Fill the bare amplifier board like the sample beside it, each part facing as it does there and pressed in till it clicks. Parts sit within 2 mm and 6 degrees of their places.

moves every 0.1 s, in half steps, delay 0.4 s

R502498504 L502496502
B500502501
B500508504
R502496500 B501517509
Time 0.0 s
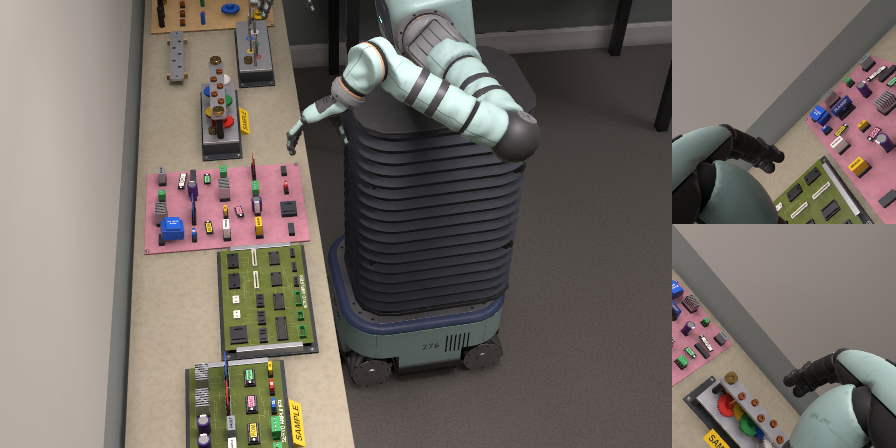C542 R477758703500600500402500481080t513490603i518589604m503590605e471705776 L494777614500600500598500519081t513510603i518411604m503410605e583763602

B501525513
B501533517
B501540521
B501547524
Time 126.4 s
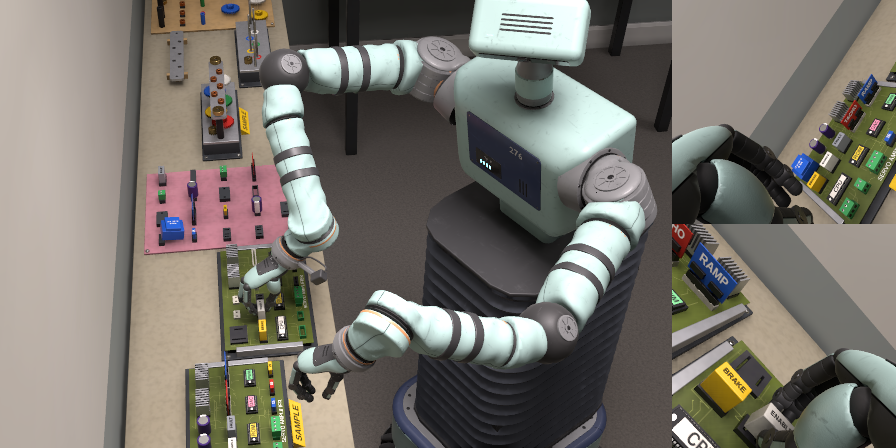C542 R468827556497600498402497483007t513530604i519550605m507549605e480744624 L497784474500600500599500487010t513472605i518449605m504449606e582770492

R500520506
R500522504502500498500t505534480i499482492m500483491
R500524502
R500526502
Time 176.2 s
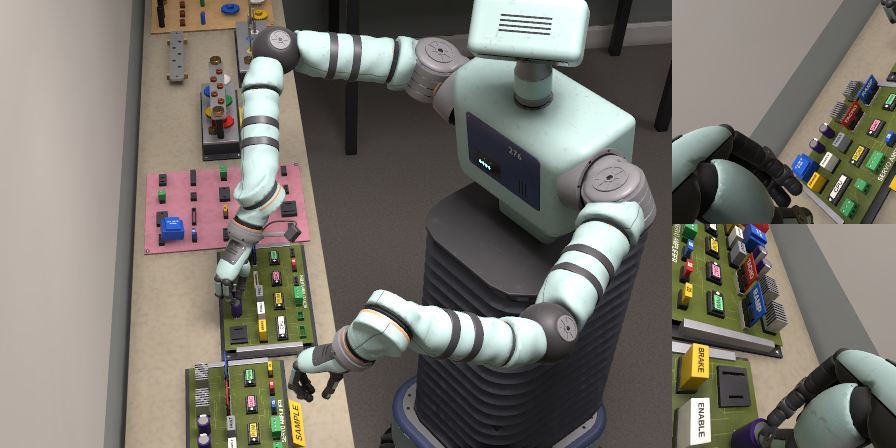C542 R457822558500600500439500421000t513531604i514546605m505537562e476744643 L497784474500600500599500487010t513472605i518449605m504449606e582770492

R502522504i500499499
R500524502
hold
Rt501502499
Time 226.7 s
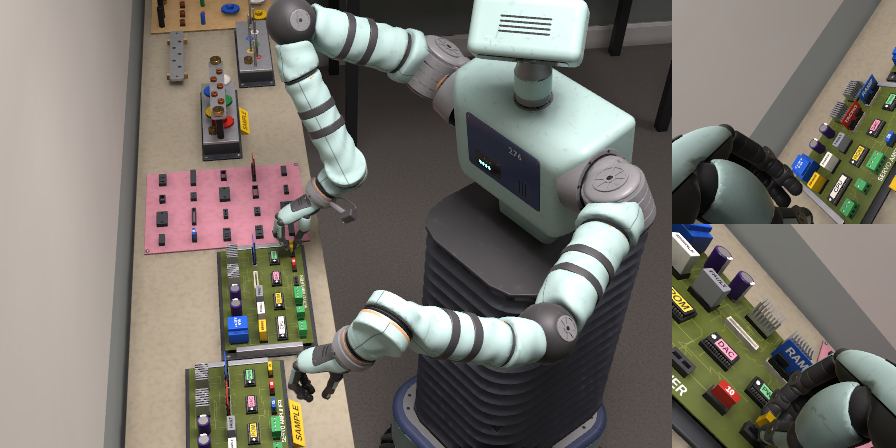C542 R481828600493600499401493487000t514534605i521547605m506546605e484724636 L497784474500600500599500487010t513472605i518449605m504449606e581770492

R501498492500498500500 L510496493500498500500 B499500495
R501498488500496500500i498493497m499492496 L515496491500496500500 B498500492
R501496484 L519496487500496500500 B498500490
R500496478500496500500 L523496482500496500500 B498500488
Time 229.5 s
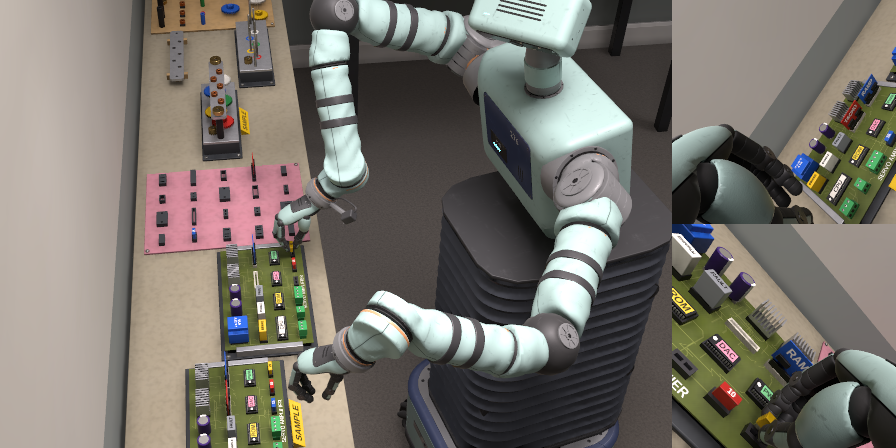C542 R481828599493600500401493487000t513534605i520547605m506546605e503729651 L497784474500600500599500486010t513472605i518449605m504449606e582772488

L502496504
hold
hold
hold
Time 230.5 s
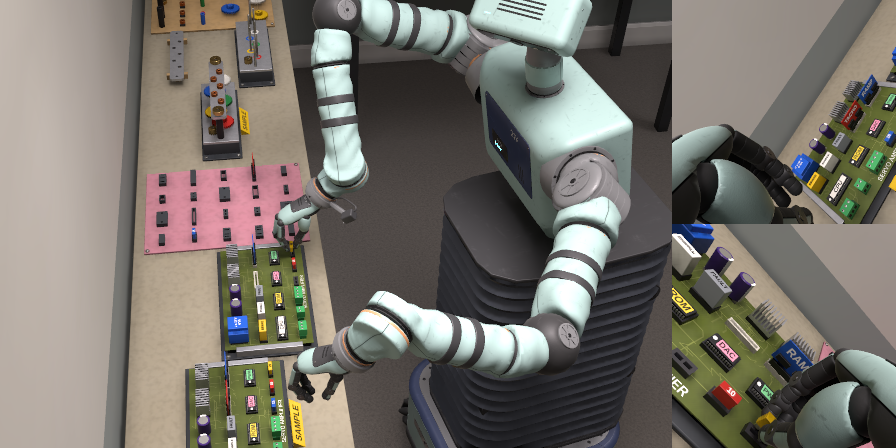C542 R481828600493600500401493486000t513534605i520547605m506546605e504730653 L497784474500600500599500487010t513472605i518449605m504449606e582772488

hold
R500504504
hold
hold
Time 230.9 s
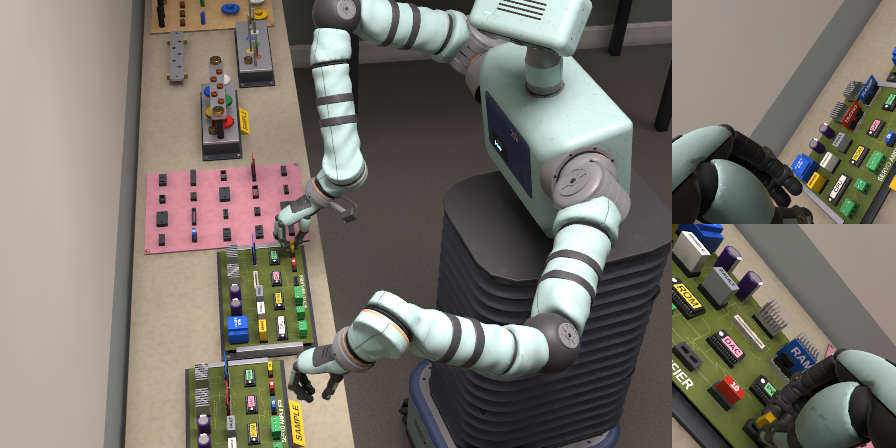C542 R481829600494600500402494483000t513534605i520547605m506546605e504730653 L497784474500600500599500487010t513472605i518449605m504449606e582772488

R500506502t502518493m498490495
R500510504t502519492i499493497m498490494
R500512506492498499500
R499514508484498497500m499490495
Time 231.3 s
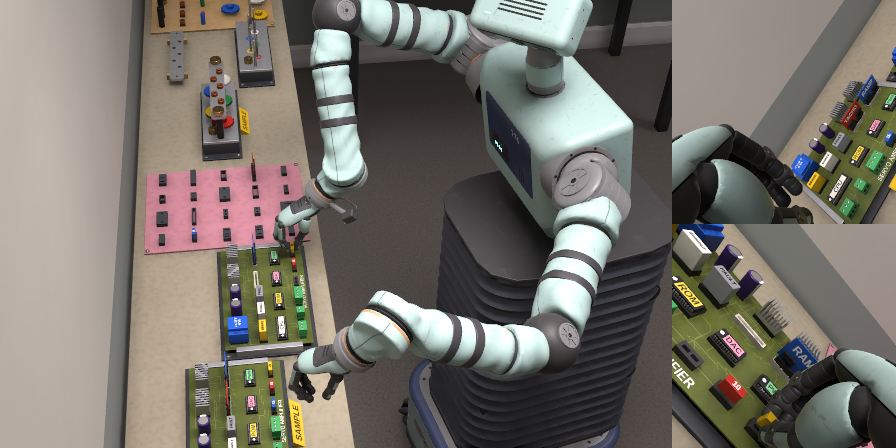C542 R481829600494600500402494483000t513534605i520547605m506546605e504730653 L497784474500600500599500487010t513472605i518449605m504449606e582772488

R499514508488500497500m499491496
hold
R500512502508500499500
R502512498518500503500
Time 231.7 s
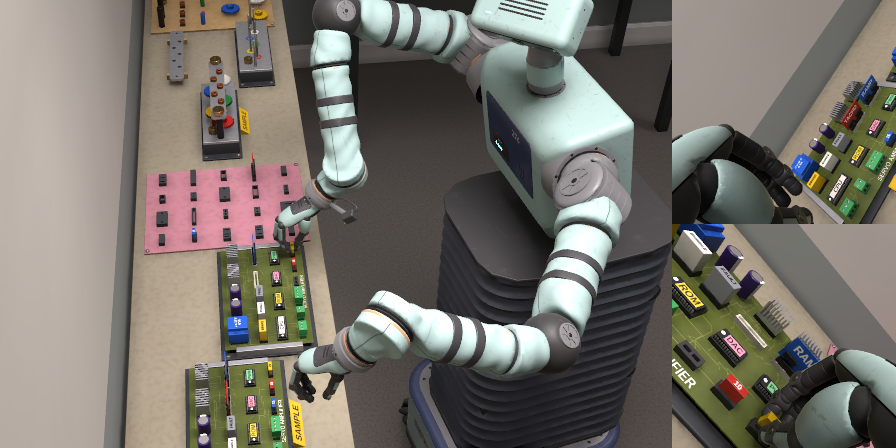C542 R481829600494600499402494483000t513534605i520546605m505545605e503731654 L497784474500600500599500487010t513472605i518449605m504449606e582772488

R502512496522502504500
R502510496520502503500
R500510500512500501500
R500510504502500500500
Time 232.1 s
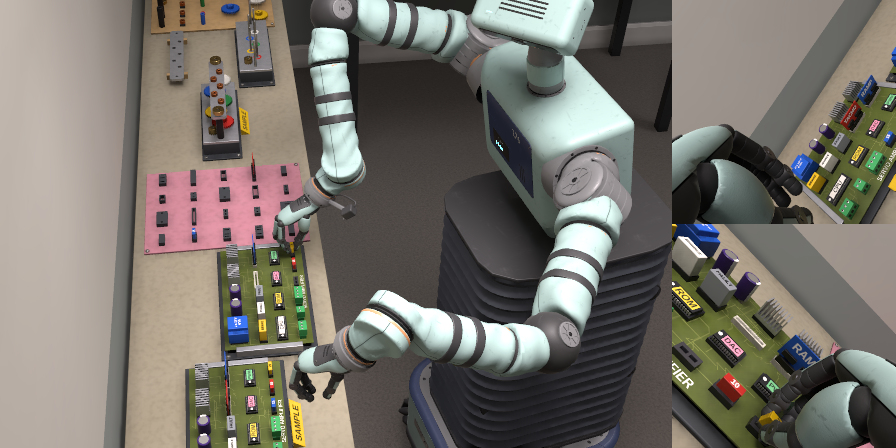C542 R481830600495600494402494482000t513534605i521547605m504546605e502732656 L497784474500600500599500487010t513472605i518449605m504449606e582772488

R500508506492500499500
R499506508486500497500
R500502506490500497500
R500500504496500498500
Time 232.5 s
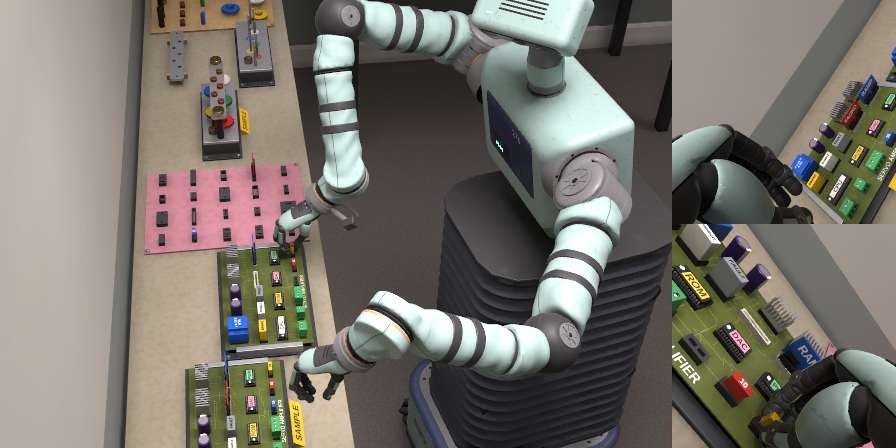C542 R481830599493599508402494482000t512534605i520547605m504546605e505731648 L497784474500600500599500487010t513472605i518449605m504449606e582772488

R502500504
R502500504
hold
hold
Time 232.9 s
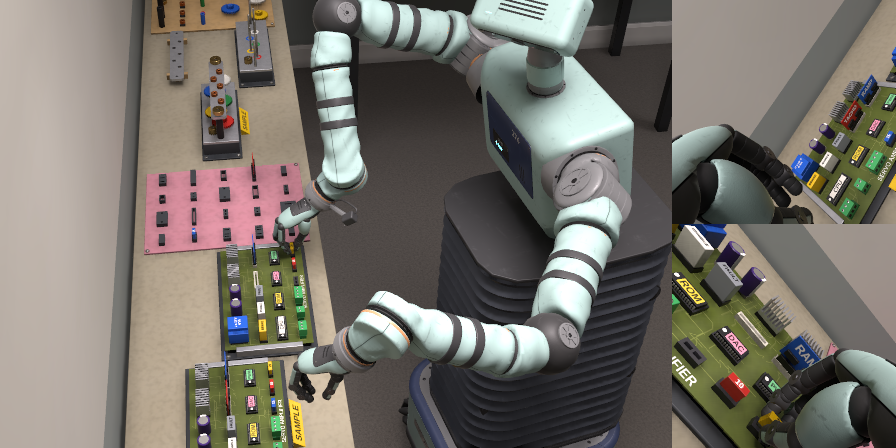C542 R481830600494600501402495483000t513534605i521547605m504546605e504731652 L497784474500600500599500487010t513472605i518449605m504449606e582772488

R502498502
Ri498492497
R500498502
hold
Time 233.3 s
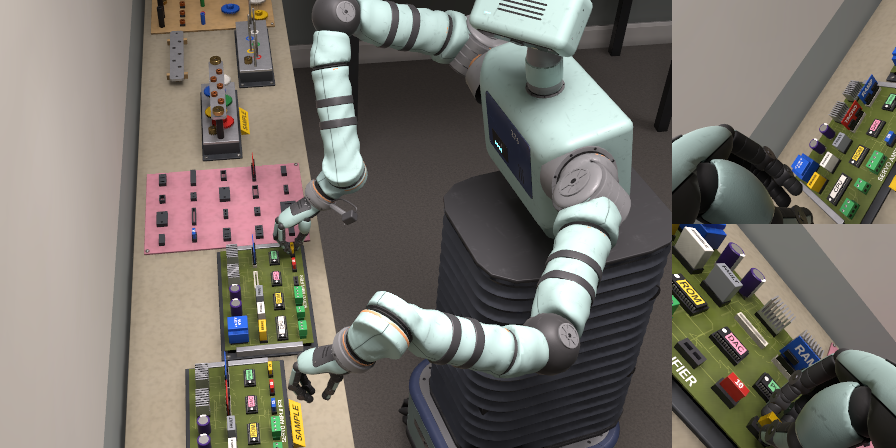C542 R481830600494600500402495483000t513534605i521547605m504546605e504731653 L497784474500600500599500487010t513472605i518449605m504449606e582772488

R502498502
hold
hold
hold
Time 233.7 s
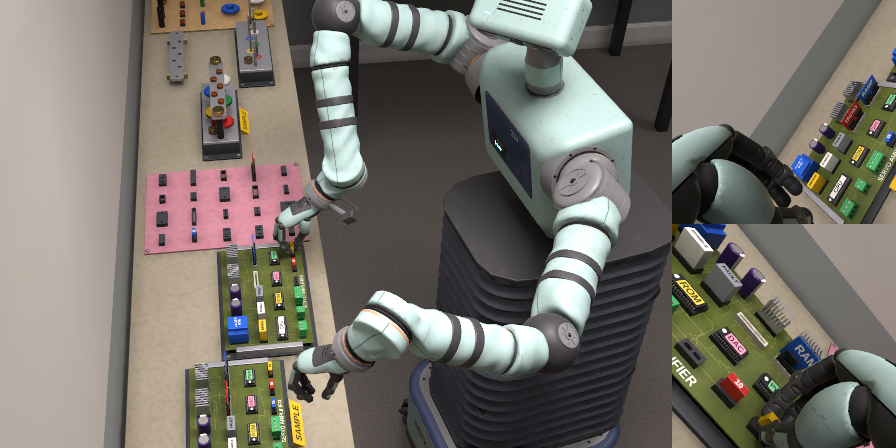C542 R481830600495600500402495483000t513534605i521547605m504546605e504731653 L497784474500600500599500487010t513472605i518449605m504449606e582772488

Rt501514495i498494498m500493497
Rt500504499i499498499m500498499
Rt500499500i500501500m500501500
Rt500499500i501501500
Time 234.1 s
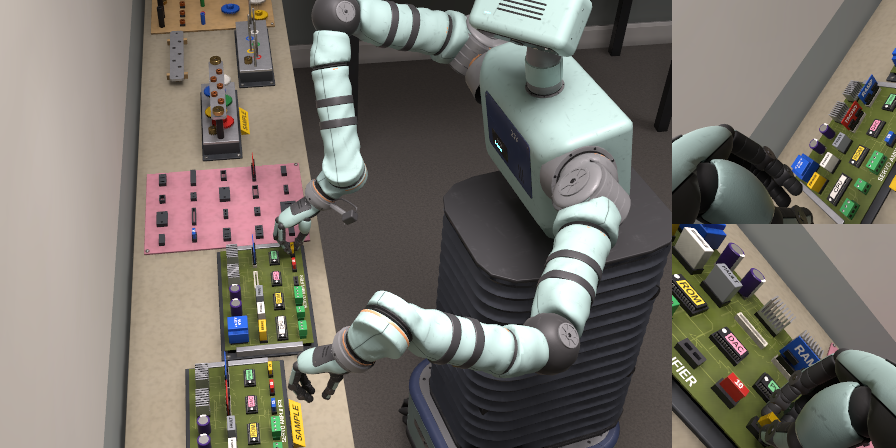C542 R481830600494600500402495483000t513534605i521547605m504546605e504731653 L497784474500600500599500487010t513472605i518449605m504449606e582772488

Rt500498500i501502500m500502500
Rt500498500i500503500m500503500
Rt500493499i500506500m500506500
hold
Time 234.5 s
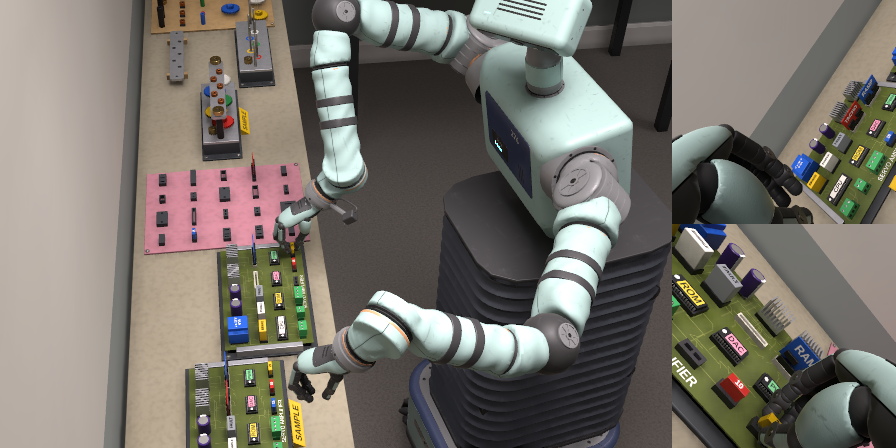C542 R481830600494600500402495483002t512532605i520548605m504547605e504731653 L497784474500600500599500487010t513472605i518449605m504449606e582772488

Rt500496500i500502500m501503500
Ri499500500
R500492502
R500478504
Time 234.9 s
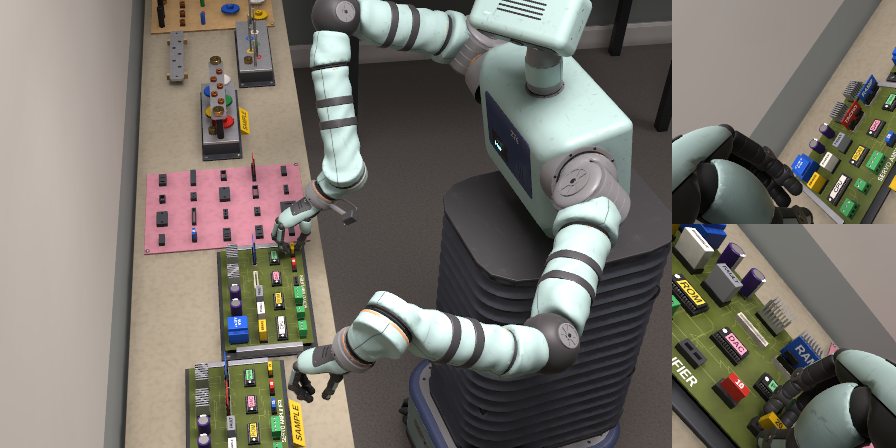C542 R481830600494600500402495483011t512528605i521552605m504552605e504731653 L497784474500600500599500487010t513472605i518449605m504449606e582772488

R500468504
R500476502500506494500
R500490502499510488500
hold
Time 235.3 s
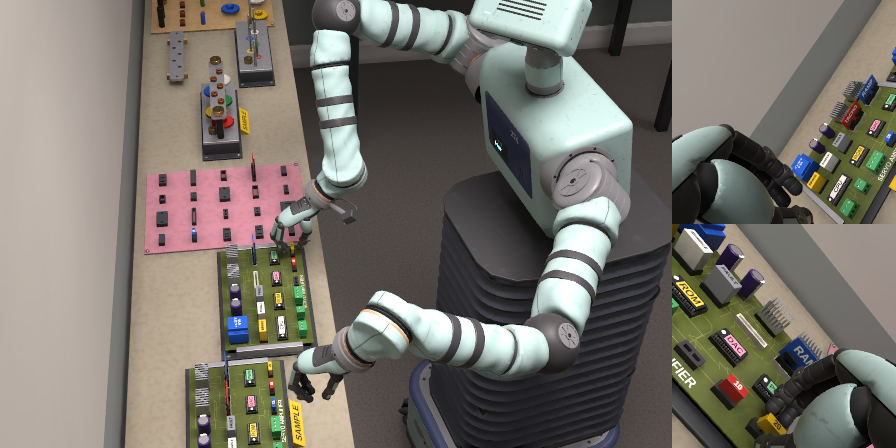C542 R481829600495600500402495483015t512526605i520553605m505553605e504730653 L497784474500600500599500487010t513472605i518449605m504449606e582772488

hold
R502498502
Rt500505500i500497500m500496500
Rt500507500i500496500m500495500
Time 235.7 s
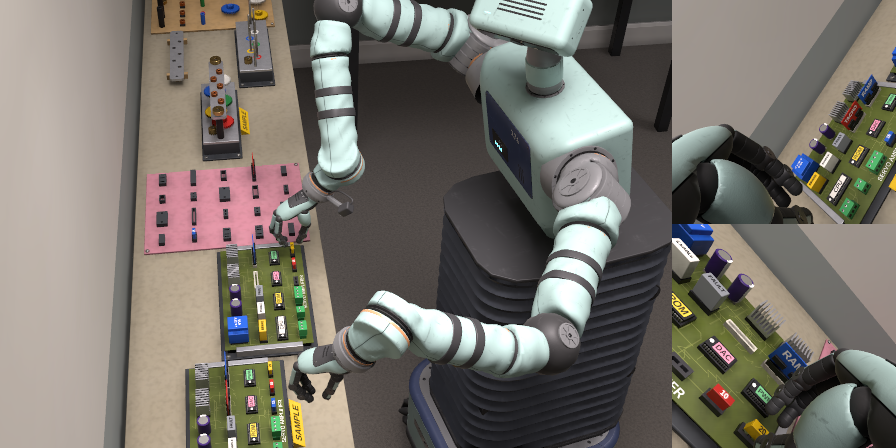C542 R481825600500600500401500487015t512526605i520553605m505553605e504727655 L497784474500600500599500487010t513472605i518449605m504449606e582772488

Ri500495500m500495500
Rt500507500i500495500m500495500
Rt500506500i500495500m500495500
Ri500495500m500495500
Ri500495500m500496500
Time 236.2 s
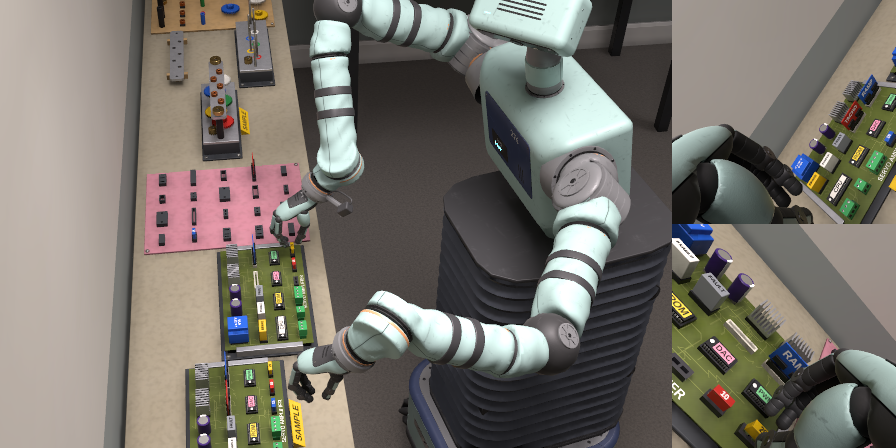C542 R481825600500600500401500487009t512529605i520551605m505550605e504727655 L497784474500600500599500487010t513472605i518449605m504449606e582772488

Rt501505498i500498499m500498499
Rt501508497i499497499m500497498
Rt501507497
Rt500504498i499499499m500498499
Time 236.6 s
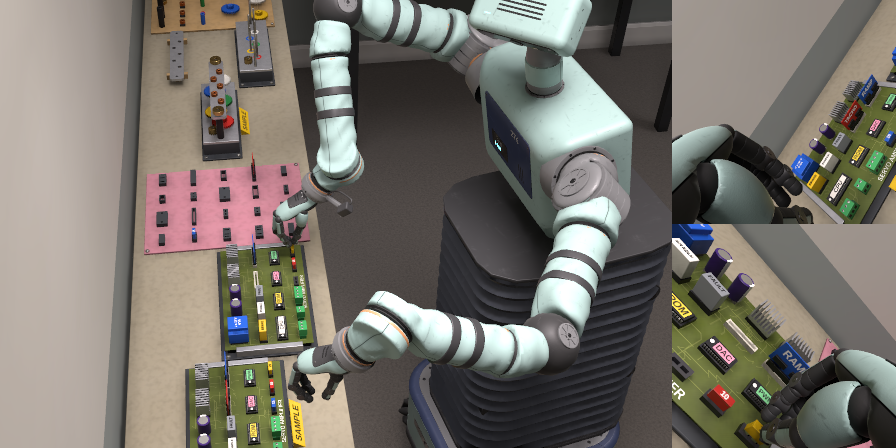C542 R481825600500600500401500487000t512536605i520546606m505545606e504728655 L497784474500600500599500487010t513472605i518449605m504449606e582772488

hold
hold
R502498504
Ri500498500
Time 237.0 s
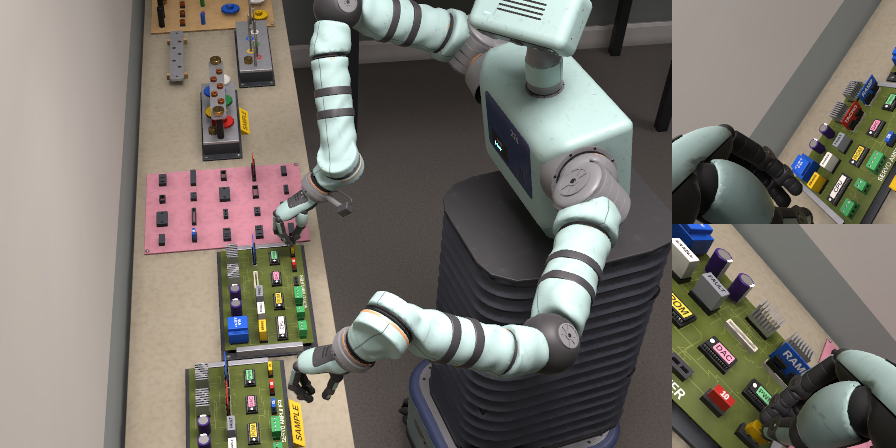C542 R481825600500600500401500487000t513538604i520544606m505544605e504728655 L497784474500600500599500487010t513472605i518449605m504449606e582772488

R500498504
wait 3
R504500504
R504504504
R502510502
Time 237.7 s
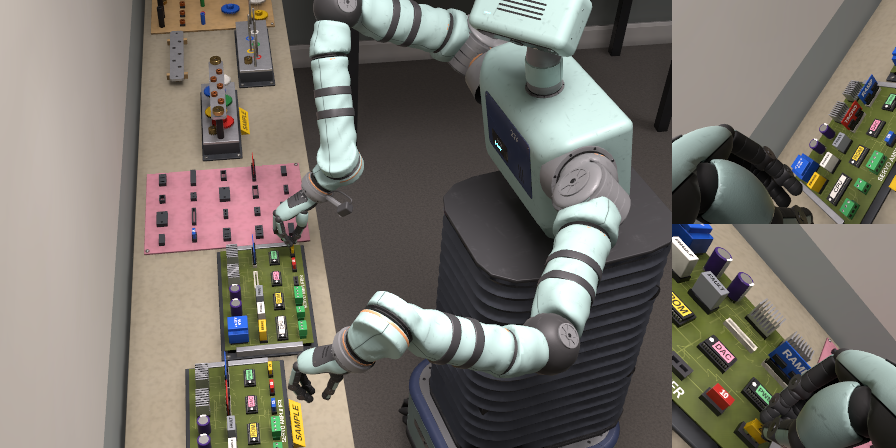C542 R481825600500600500401500487000t513537604i520544605m505544605e504728655 L497784474500600500599500487010t513472605i518449605m504449606e582772488

R500512502
R500516504
R500520504t501512497i499497499m500497499
R500524504t502519494i499495497m499494497
R498526506t502520493i499495497
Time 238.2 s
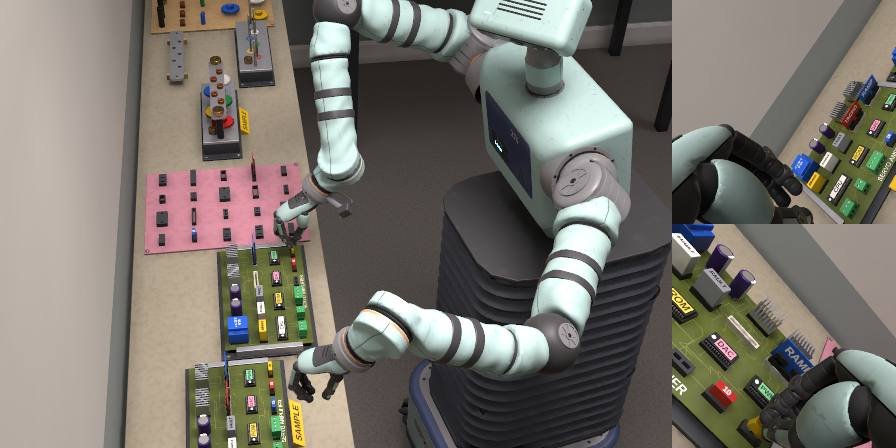C542 R481826600499600500401499487000t513537604i520543605m505543605e504728655 L497784474500600500599500487010t513472605i518449605m504449606e582772488

hold
Ri498494498
hold
hold
